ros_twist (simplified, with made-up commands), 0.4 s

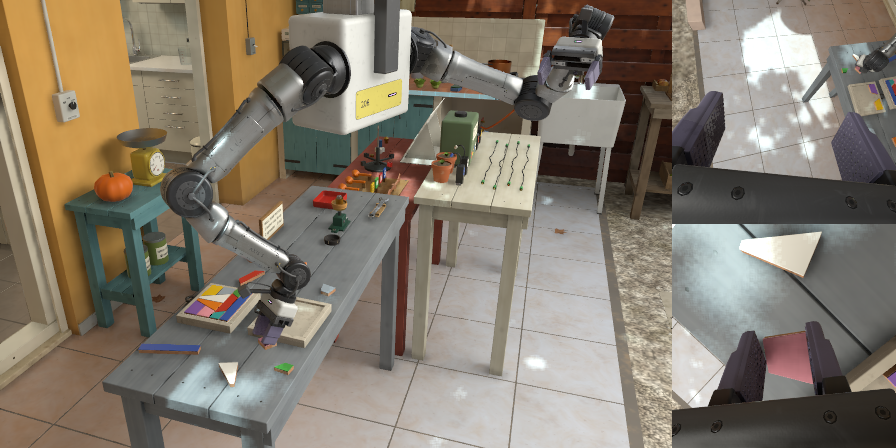R 48 -423 943, -15 -47 -87, -95 31 0, 37. L 517 105 1542, 0 -82 -57, -100 0 -1, 94. Base. Camera 946 -1262 1801, -57 71 -42, 78 62 -1

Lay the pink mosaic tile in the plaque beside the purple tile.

right_twist: {linear: {x: -0.117, y: 0.203, z: 0.001}, angular: {x: 0.00, y: 0.01, z: 1.20}}
right_gripper: {position: 0.000}
left_twist: {linear: {x: 0.000, y: 0.000, z: 0.000}, angular: {x: 0.00, y: 0.00, z: 0.00}}
left_gripper: {position: 0.094}
cmd_vel: {linear: {x: 0.000, y: 0.000}, angular: {z: 0.000}}
